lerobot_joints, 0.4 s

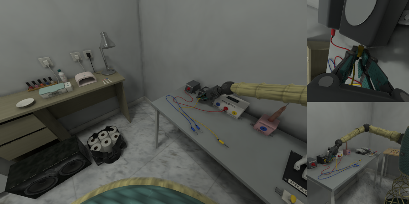R joints 110 36 50 87 -45 -25 55, 928 -114 49, 37 56 -74, -40 -62 -67, 12. Torso joints 547. Base. Camera 130 27 605, 72 24 -65, 32 -95 0
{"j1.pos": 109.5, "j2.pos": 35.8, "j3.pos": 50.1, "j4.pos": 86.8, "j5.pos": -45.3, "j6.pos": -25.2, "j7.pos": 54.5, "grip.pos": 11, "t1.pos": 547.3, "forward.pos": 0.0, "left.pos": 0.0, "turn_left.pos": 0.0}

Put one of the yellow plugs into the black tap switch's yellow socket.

{"j1.pos": 108.5, "j2.pos": 35.9, "j3.pos": 51.2, "j4.pos": 84.8, "j5.pos": -44.6, "j6.pos": -26.4, "j7.pos": 52.9, "grip.pos": 0, "t1.pos": 547.3, "forward.pos": 0.1, "left.pos": 0.0, "turn_left.pos": 0.0}
